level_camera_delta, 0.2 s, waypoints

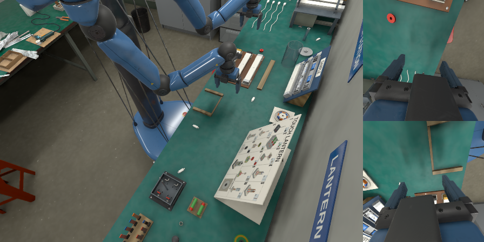R 135 803 709, 7 100 1, -86 6 50, 94. L 326 802 1194, 5 100 2, -86 3 50, 94. Base. Camera 908, -10 83 55, 99 12 0

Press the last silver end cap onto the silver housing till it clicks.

done
